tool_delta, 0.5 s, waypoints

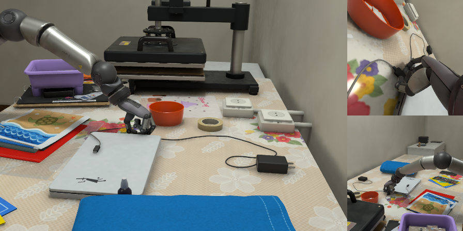R -88 423 950, 0 100 -9, 99 -2 -17, 7, tips 17 25 91, 18 51 92, 5 38 52, -8 36 47. Camera 430, 1 35 94, 100 -2 0

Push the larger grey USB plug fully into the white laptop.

R502500500500500500493t501515492i500486491m500500500r500500500
